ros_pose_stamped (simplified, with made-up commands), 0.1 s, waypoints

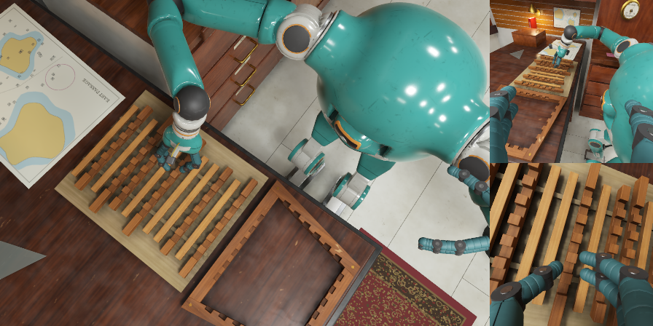R 481 -299 872, 39 -3 -92, 35 -92 18, 19, tips 0 -19 145, 12 18 147, -12 18 147. L 267 204 1129, 19 -91 -38, -98 -21 3, 126, tips 0 75 145, 12 -74 147, -12 -74 147. Base. Camera 601 21 1836, -23 -19 -95, -64 77 0
right_pose: {position: {x: 0.4811, y: -0.2990, z: 0.8716}, orientation: {x: 0.961, y: 0.191, z: 0.195, w: 0.052}}
right_gripper: {position: 0.0194}
right_thumb: {thumb_x: 0.0000, thumb_y: -0.0187, thumb_z: 0.1453}
right_index: {index_x: 0.0115, index_y: 0.0178, index_z: 0.1468}
right_middle: {middle_x: -0.0115, middle_y: 0.0178, middle_z: 0.1468}
left_pose: {position: {x: 0.2674, y: 0.2035, z: 1.1286}, orientation: {x: 0.652, y: -0.514, z: 0.426, w: 0.359}}
left_gripper: {position: 0.1261}
left_thumb: {thumb_x: 0.0000, thumb_y: 0.0751, thumb_z: 0.1454}
left_index: {index_x: 0.0115, index_y: -0.0741, index_z: 0.1465}
left_middle: {middle_x: -0.0115, middle_y: -0.0741, middle_z: 0.1465}
base: {forward: 0.0000, left: 0.0000, turn_left: 0.000}

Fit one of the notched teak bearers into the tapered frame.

right_pose: {position: {x: 0.5002, y: -0.2439, z: 0.8616}, orientation: {x: 0.955, y: 0.176, z: 0.234, w: 0.037}}
right_thumb: {thumb_x: 0.0000, thumb_y: -0.0191, thumb_z: 0.1449}
right_index: {index_x: 0.0115, index_y: 0.0181, index_z: 0.1469}
right_middle: {middle_x: -0.0115, middle_y: 0.0181, middle_z: 0.1469}
left_pose: {position: {x: 0.2674, y: 0.2037, z: 1.1279}, orientation: {x: 0.652, y: -0.514, z: 0.426, w: 0.359}}
base: {forward: -0.0006, left: 0.0000, turn_left: 0.000}
